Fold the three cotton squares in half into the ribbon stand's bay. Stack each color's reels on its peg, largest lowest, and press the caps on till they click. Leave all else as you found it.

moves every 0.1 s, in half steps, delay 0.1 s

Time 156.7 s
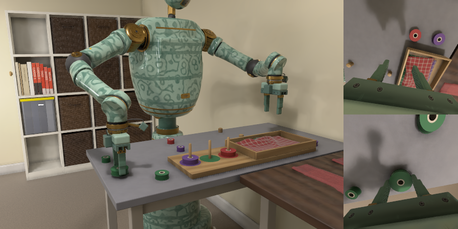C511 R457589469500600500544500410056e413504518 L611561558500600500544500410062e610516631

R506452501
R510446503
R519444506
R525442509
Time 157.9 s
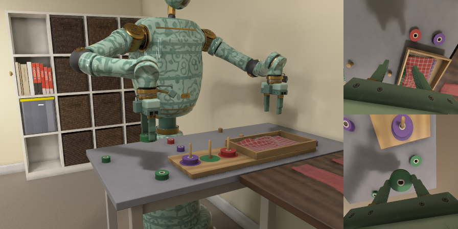C511 R483564476500600500544500410056e419501513 L611561558500600500544500410062e610516631

R583498524
R585498524
R583498524
R583498524
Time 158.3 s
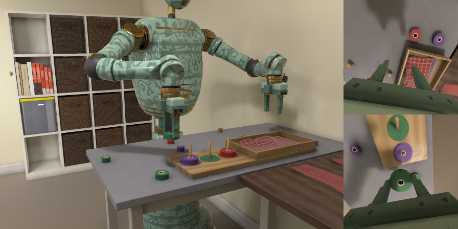C511 R504564482499600500544500410056e436508508 L611561558500600500544500410062e610516631

R583498524
R584498526
R579500525
R571504522
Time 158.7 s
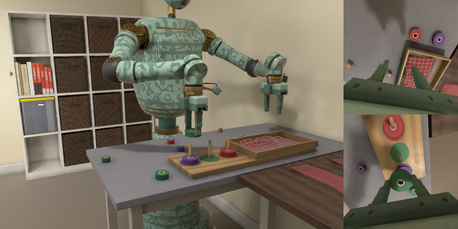C511 R521564487499600500544501410056e449510507 L611561558500600500544500410062e610516631

R556508516
R542510513
R527510509500502498500
R517508506
